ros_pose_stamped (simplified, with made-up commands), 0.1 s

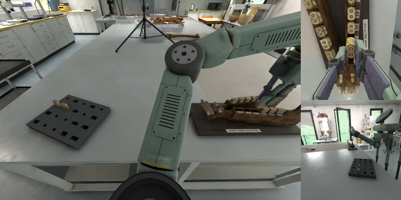R 549 -441 169, 0 0 -100, -99 12 0, 16. Base. Head -1 43. Camera 239 -1 451, 73 -1 -68, -1 -100 0
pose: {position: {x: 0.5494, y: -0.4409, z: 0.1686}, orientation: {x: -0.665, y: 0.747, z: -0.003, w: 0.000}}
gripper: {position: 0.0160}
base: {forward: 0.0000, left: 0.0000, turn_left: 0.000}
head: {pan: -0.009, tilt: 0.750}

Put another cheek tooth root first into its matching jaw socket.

pose: {position: {x: 0.5494, y: -0.4403, z: 0.1583}, orientation: {x: -0.665, y: 0.747, z: -0.002, w: -0.001}}
gripper: {position: 0.0097}
